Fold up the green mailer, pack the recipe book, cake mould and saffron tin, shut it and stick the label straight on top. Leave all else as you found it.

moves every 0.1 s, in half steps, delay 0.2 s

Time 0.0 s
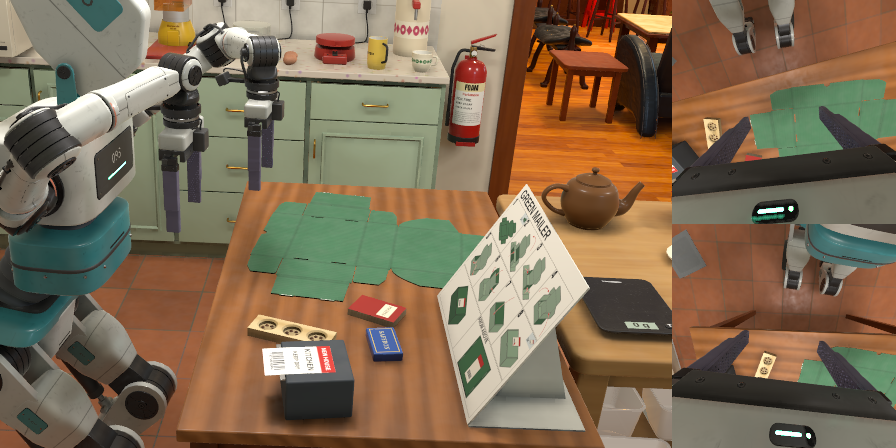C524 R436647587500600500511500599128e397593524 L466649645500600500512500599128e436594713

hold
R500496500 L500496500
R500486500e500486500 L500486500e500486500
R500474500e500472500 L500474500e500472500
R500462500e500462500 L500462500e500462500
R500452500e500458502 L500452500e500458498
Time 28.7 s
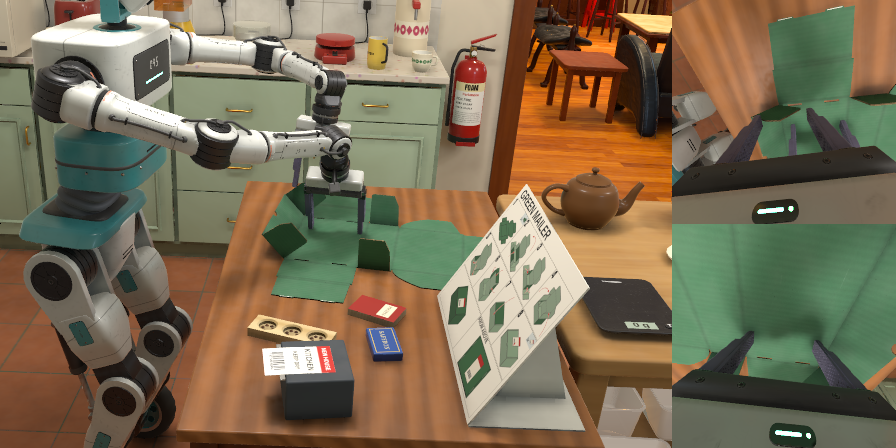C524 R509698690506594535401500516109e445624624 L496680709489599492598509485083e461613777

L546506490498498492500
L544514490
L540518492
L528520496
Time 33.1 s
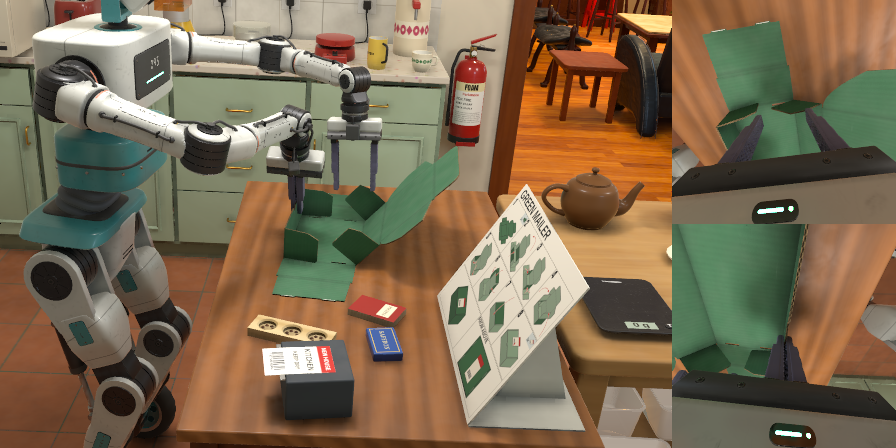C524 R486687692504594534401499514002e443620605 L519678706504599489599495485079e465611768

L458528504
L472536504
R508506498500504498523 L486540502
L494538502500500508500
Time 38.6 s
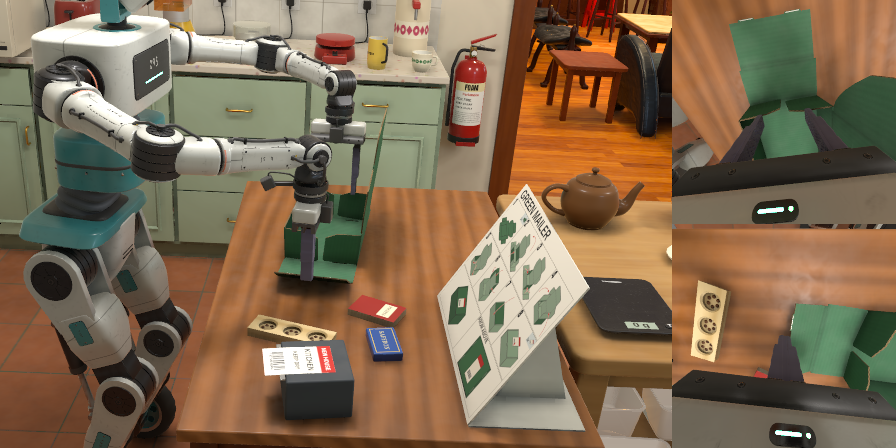C524 R494687608500600498515502599000e428612574 L508680706500599490599498485077e463612773

R500488478
R496516452
R496546450
R498568466510500500500
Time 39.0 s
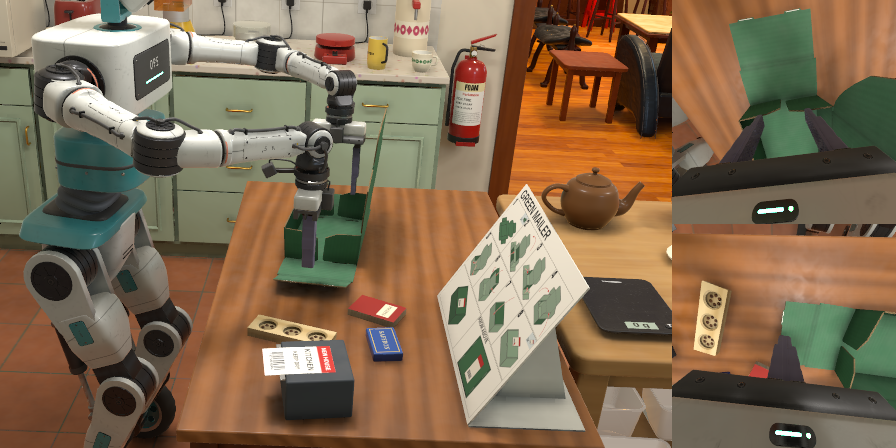C524 R494683608500600500514500599000e428610574 L508680706500599489599498485076e463612773

R502570490518500498500e478530486
R506552514522500496500e482524490
R508528530524500496500
R508496530530500496500
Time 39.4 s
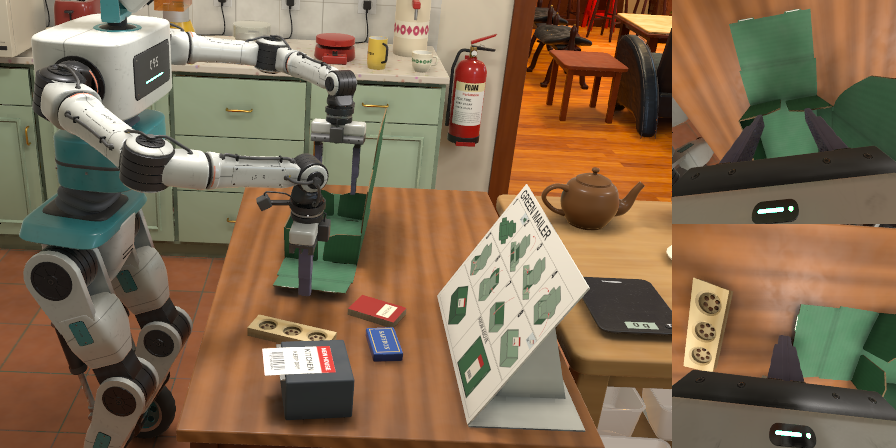C524 R493696603501600509514491599000e424616570 L508680706500599489599499485076e463612773

R508470532538500494500
R508452542544500494500
R510446552546500494500
R510450552540498494500
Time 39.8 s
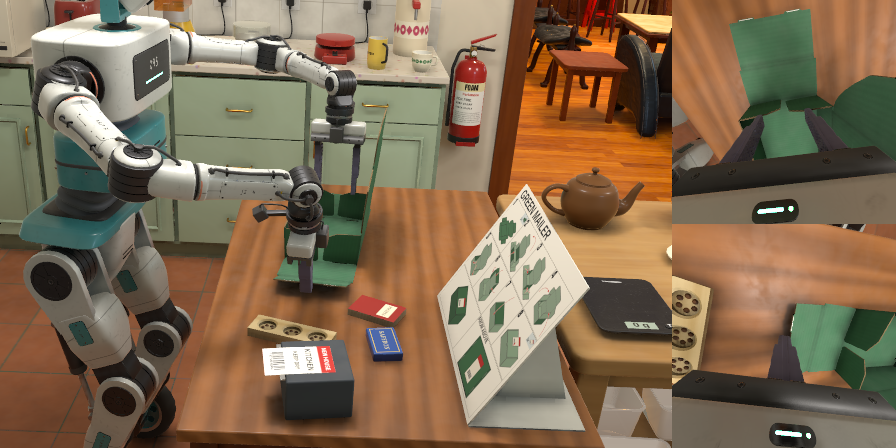C524 R494693607505594533514467593000e419619567 L508680706500599490599498485076e463612773

R510454542532500496540
R506472526520500498540
R504492510508500498540
R504502504502500500540
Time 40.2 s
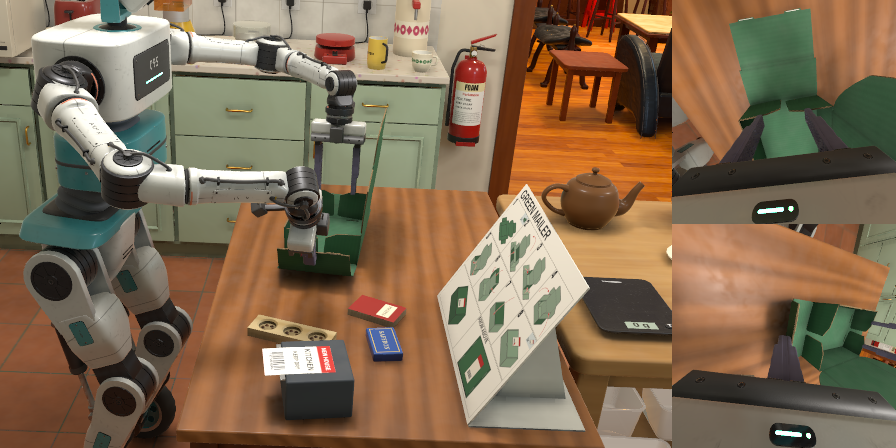C524 R495682617508582557512443581000e416621566 L508680706500599489599499485076e463612773

R504504504500500502540
R504504502500500502535
hold
hold
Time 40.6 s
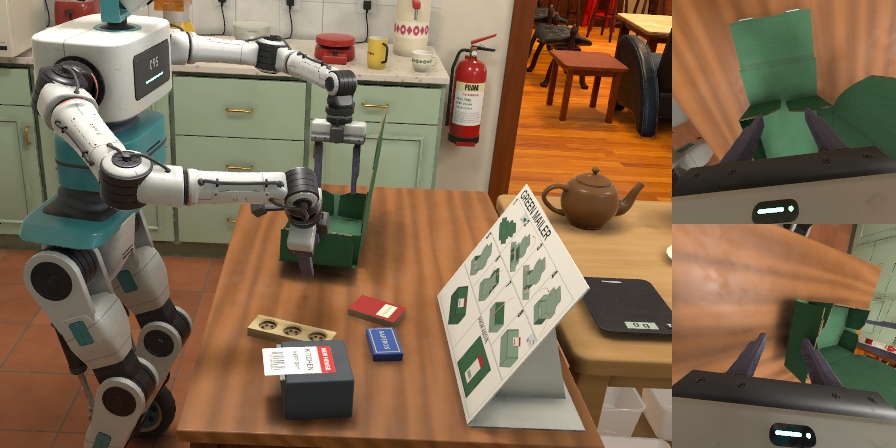C524 R495682617509581558512441580076e416622565 L508680706500599489599499485076e463612773

R504502506
R508490532
R512480558e518488510
R512486570
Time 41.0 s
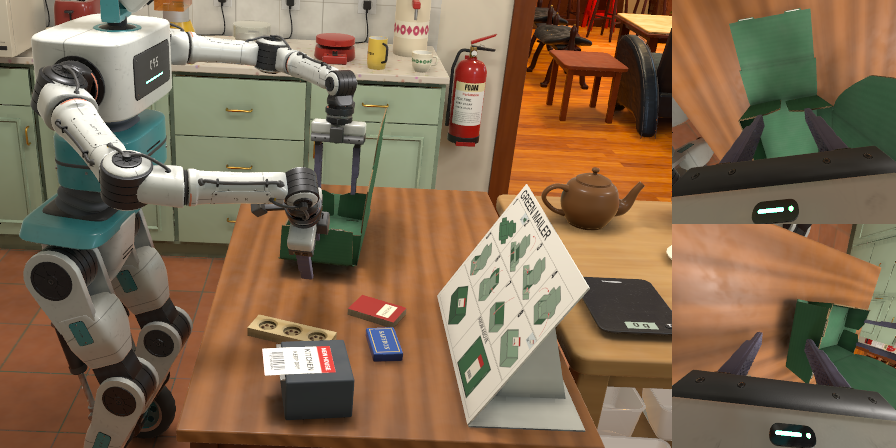C524 R495681618509581559512441580080e416622565 L508680706500599490599499485076e463612773

R510498568
R506518560
R502532550498498500492
R498530544
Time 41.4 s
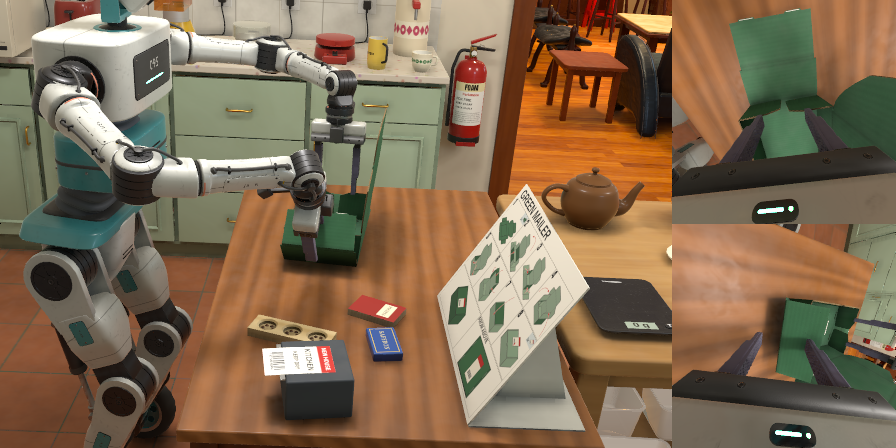C524 R497678633509581559512441580080e420621568 L508680706500599489599499485076e463612773

R494520540498498502484
R492506536494500502500
R492494534488500502500
R494488536484500502500
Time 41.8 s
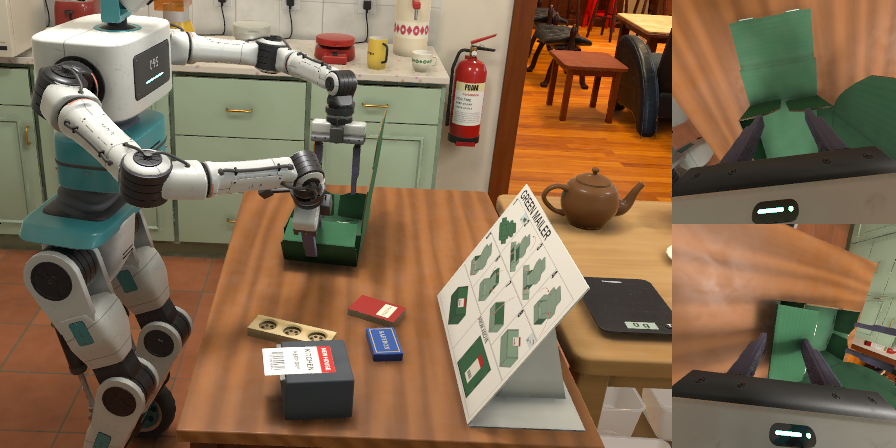C524 R496683642508581557512442581064e423623572 L508680706500599489599499485076e463612773

R496492536482500504497e530472522
R498496534480498506500
R500502530474498504494
R504514518460500498500
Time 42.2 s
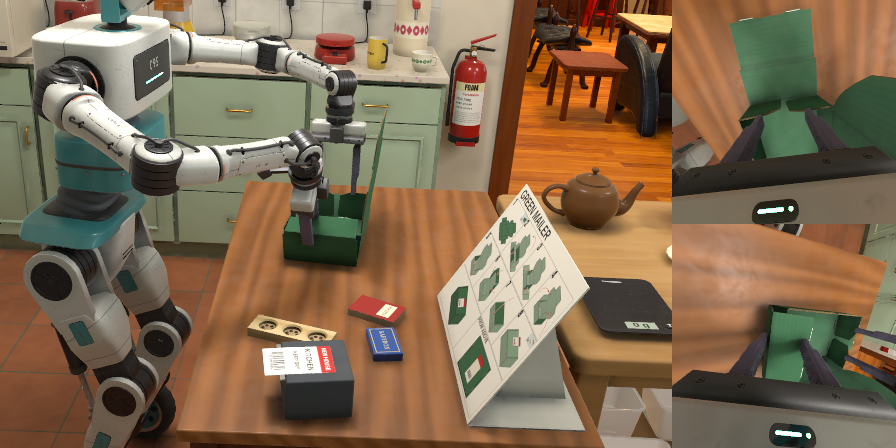C524 R494680650507588547513453587062e427619575 L508680706500599490599499485076e463612773

R508524504450502494487
R508532492448504488500
R508536488456504480500
R506542486468504474500
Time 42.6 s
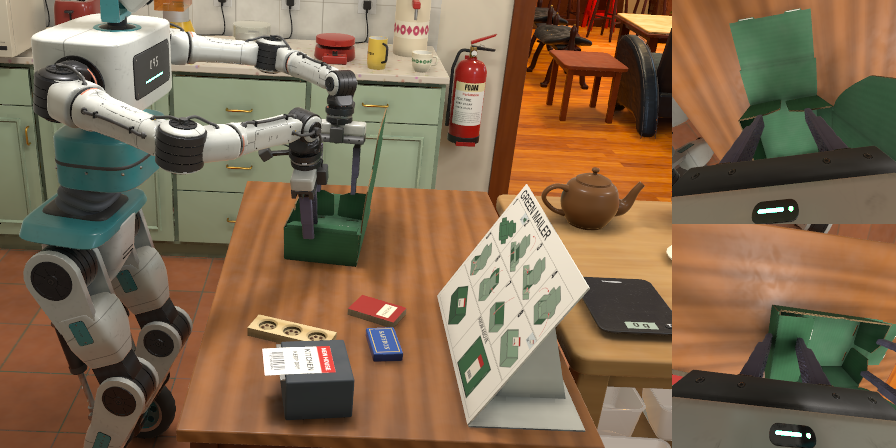C524 R495683652510598517513482598044e436612585 L508680706500599489599499485076e463612773

R502542486482504472500e500502500
R496544482490502474500
R494540480496500480460
R494528484498500490460
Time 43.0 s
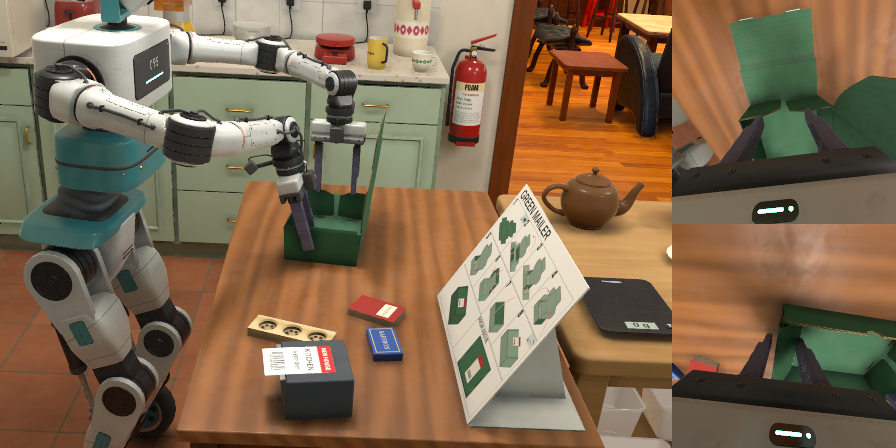C524 R495691650530595496514500599044e439611589 L508680706500599489599499485076e463612773

R496516490498500498460
hold
R500510492498500504460
R502506488
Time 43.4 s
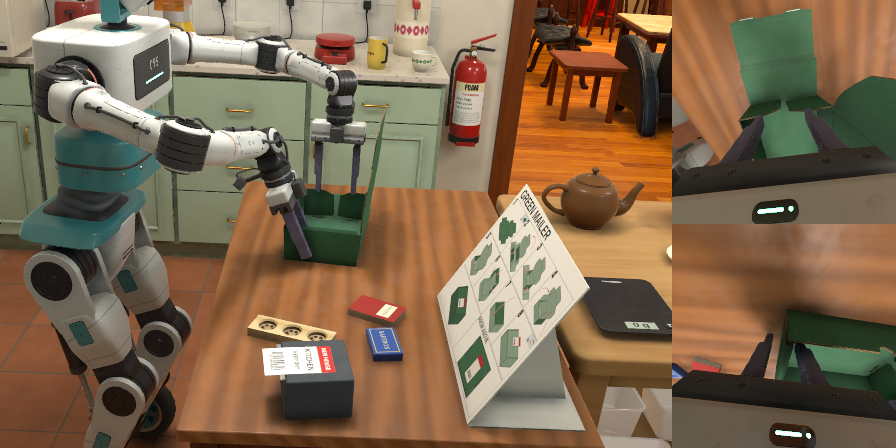C524 R494694649539592496513499599030e437613586 L508680706500599489599499485077e463612773

hold
hold
hold
hold
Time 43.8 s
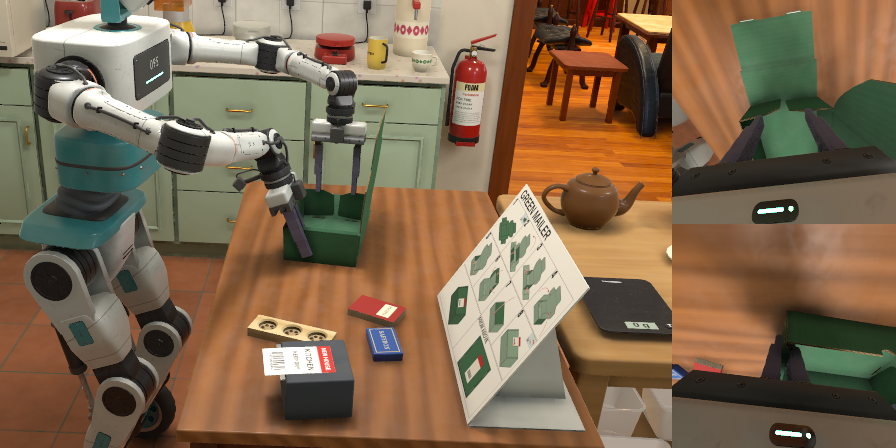C524 R493695648538592494514500599008e437613586 L508680706499599489599499485077e463612773

L494492504
L488458500500494502500
L484452472496470500500
L476472450492444498460
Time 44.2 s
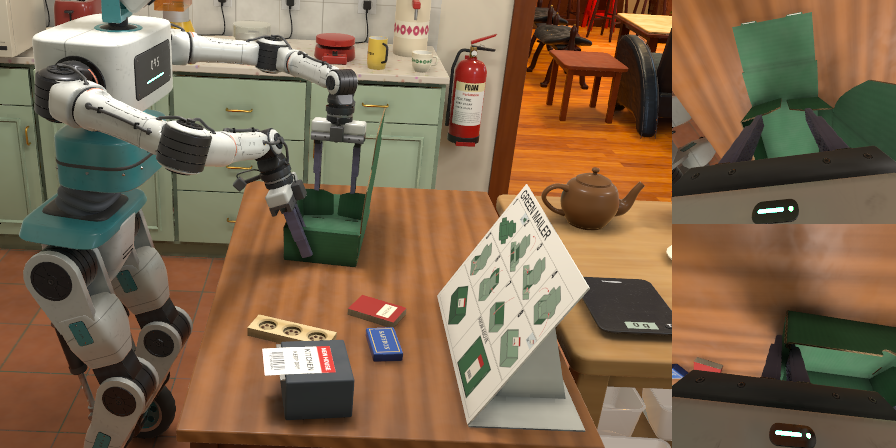C524 R494695648538592494514500599008e437613586 L508679706498599490599500485078e463612773

L474488438490430498460
L474492438490428500460
L476492438490428500500e508500478
L478492436490428500460e512496466
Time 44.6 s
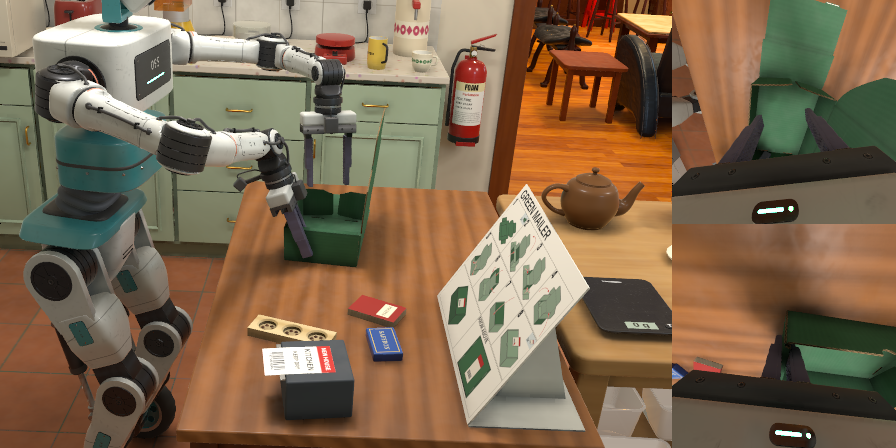C524 R494695647538592494514500599008e437613586 L503672696506599485596499528078e464610773

L486494424488428506460e516500448
L496502406484430512462
L510508392482436518500
L517512382480440522500
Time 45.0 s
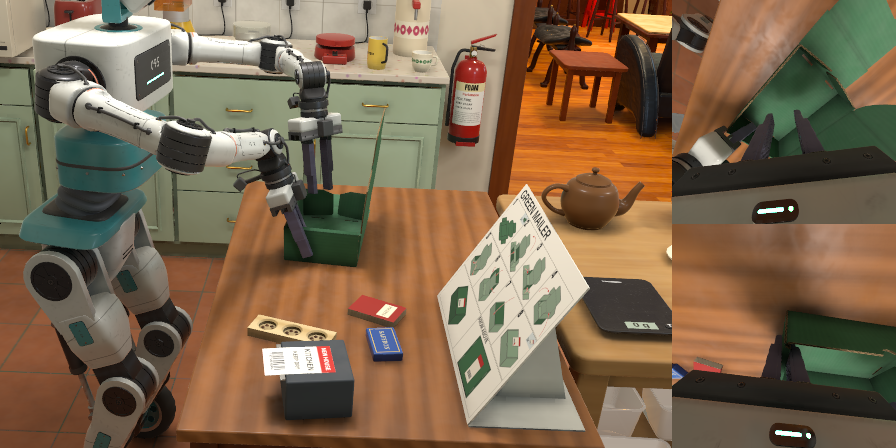C524 R494695647538592494514500599008e437613586 L499671680512598482568505573038e466610765

L521512378478442524500
L522514384478446522500
L514522426484466512500
L506530470e496512484
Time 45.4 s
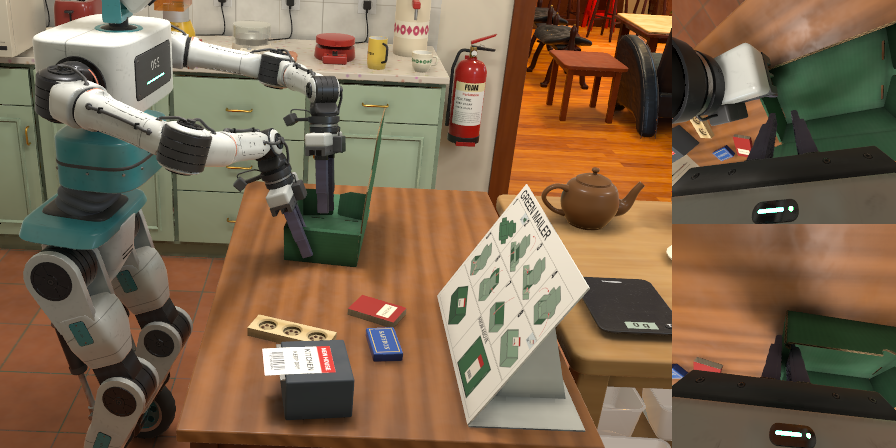C524 R494695647538592494514500599008e437613586 L503673654505596472527526593017e468614744

L502530496
L500524500
L502526504
L502536508
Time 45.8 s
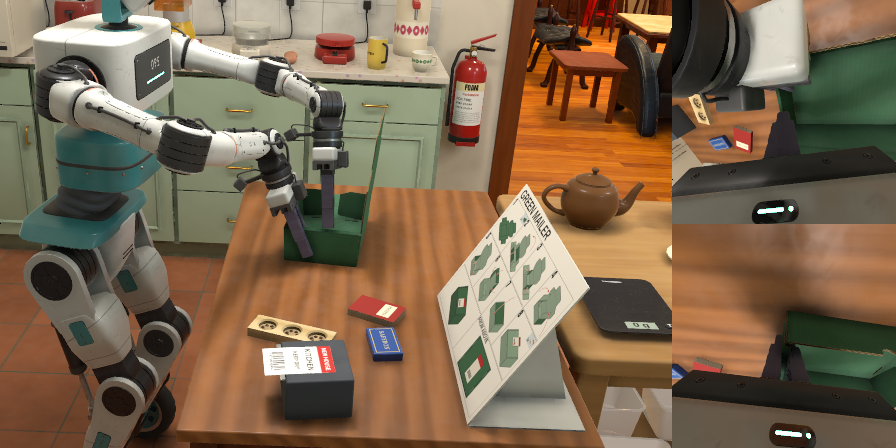C524 R494695648538592494514500599008e437613586 L504679647505595468516531594000e467617736

L504548512
L504556514
L504558514
hold
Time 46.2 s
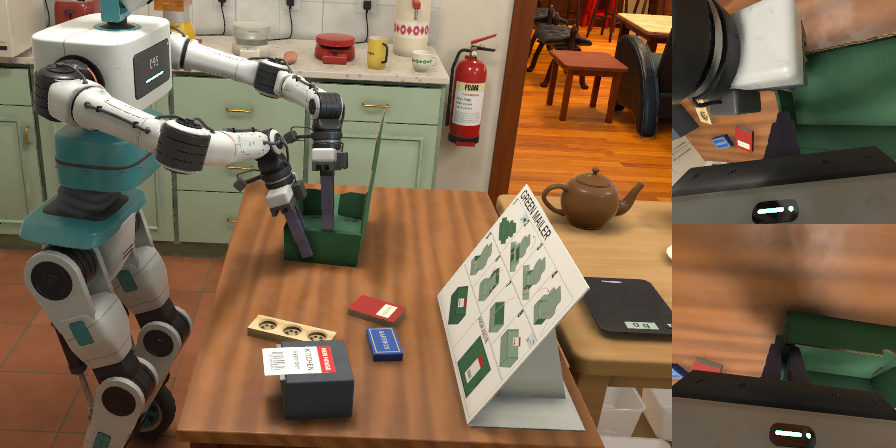C524 R494695647538592494514500599008e437613586 L504679647506593465517534593000e467619738

hold
R500502500500500502508
hold
R500508500
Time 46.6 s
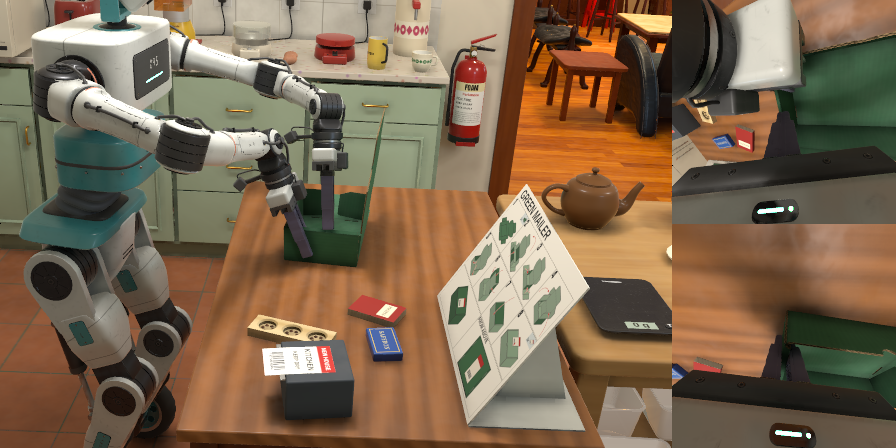C524 R494695647538592494514500599008e437613586 L504679647505593464517535592000e467620739

R500514500
R500518500500500502508
R500522500 L502554512
L502554512
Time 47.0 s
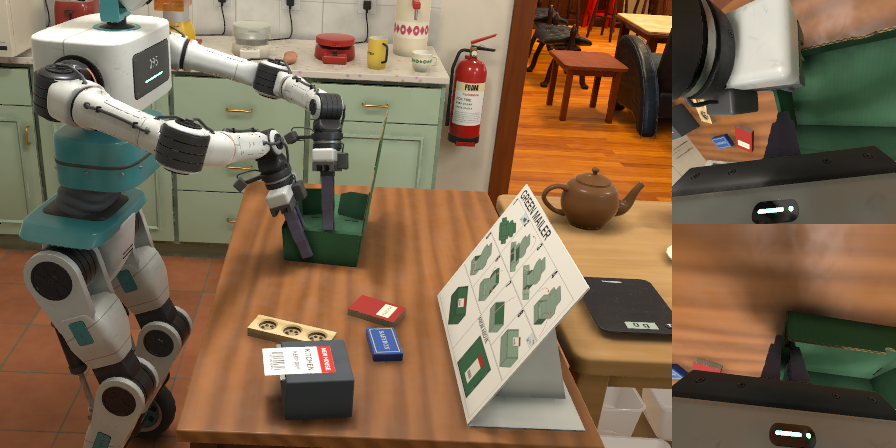C524 R494695647538592494514500599009e437614586 L504679648506593464517535592000e467620739

hold
hold
hold
L502556512
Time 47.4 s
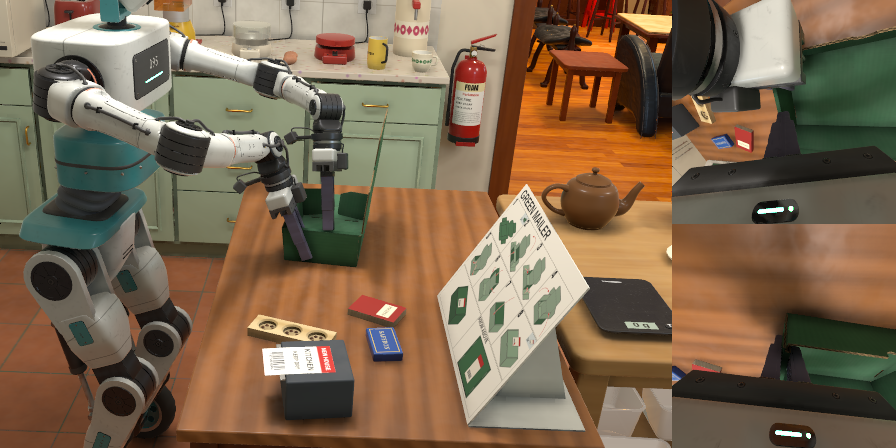C524 R493696648538592494514500599009e437614586 L504680648506593464517535592000e467620739

L502560514
hold
hold
hold
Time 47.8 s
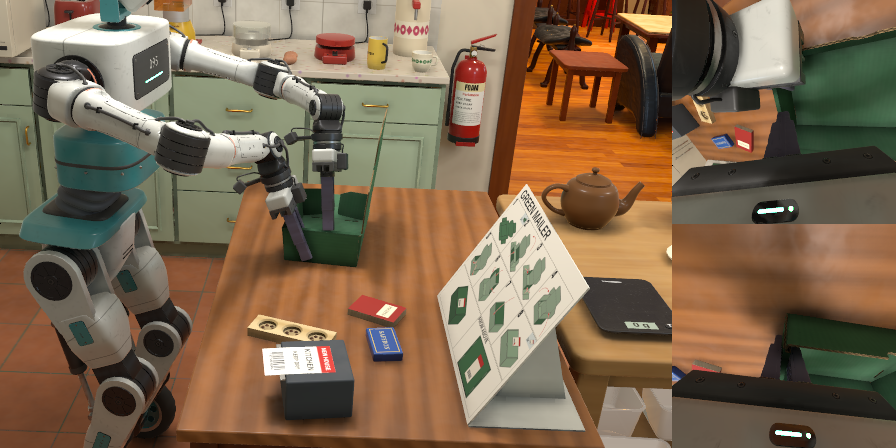C524 R493697648538592494514500599009e437614586 L504680648506593464517535592000e467620739

L502560514
L502562514
hold
hold
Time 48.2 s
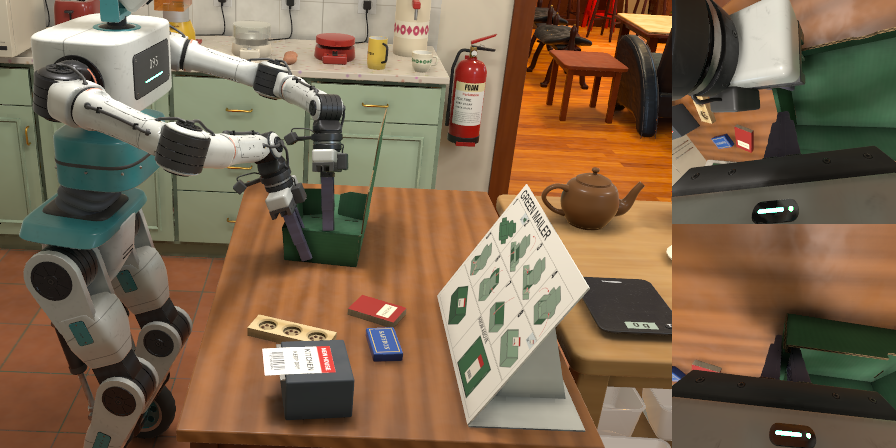C524 R493697648538592494514501599009e437615586 L504680648506593463517535592000e467620739

hold
hold
hold
R502506500502500500490 L502532514
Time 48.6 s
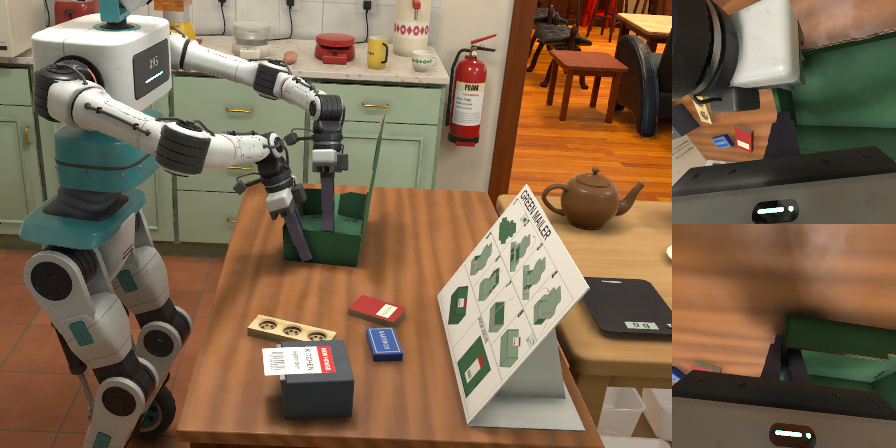C524 R493697648538593494514501599009e437615586 L504680648506593463517535592000e467620739

L502502514
L502472514
L502450516506500498500
L506460552510500498500e508466532
